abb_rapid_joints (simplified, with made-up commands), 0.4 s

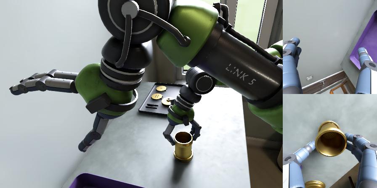R joints -28 12 71 7 -47 168, 527 22 90, -4 -4 -100, -80 -60 6, 59, tips 0 -37 144, 12 39 146, -12 39 146. L joints 11 17 109 0 -103 0, 682 342 410, 87 18 -46, -45 -9 -89, 126, tips 0 75 145, 12 -74 147, -12 -74 147. Torso joints 810. Base. Camera 428 525 598, 37 -78 -51, -93 -36 -12
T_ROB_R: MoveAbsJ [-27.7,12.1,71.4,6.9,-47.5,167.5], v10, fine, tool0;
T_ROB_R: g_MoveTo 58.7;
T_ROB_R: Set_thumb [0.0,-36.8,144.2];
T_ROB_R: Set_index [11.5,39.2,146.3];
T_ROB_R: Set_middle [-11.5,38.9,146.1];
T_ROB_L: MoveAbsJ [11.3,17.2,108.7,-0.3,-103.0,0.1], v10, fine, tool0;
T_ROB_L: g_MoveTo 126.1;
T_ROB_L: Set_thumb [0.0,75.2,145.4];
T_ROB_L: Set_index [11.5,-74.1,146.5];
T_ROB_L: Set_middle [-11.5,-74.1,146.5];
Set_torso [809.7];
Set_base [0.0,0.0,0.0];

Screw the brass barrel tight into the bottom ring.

T_ROB_R: MoveAbsJ [-27.9,11.2,73.1,5.8,-48.1,169.3], v20, fine, tool0;
T_ROB_R: g_MoveTo 61.3;
T_ROB_R: Set_thumb [0.0,-39.1,144.1];
T_ROB_R: Set_index [11.5,41.4,146.4];
T_ROB_R: Set_middle [-11.5,41.1,146.2];
T_ROB_L: MoveAbsJ [11.3,17.2,109.1,-0.3,-103.2,0.1], v10, fine, tool0;
Set_base [0.2,0.2,0.0];
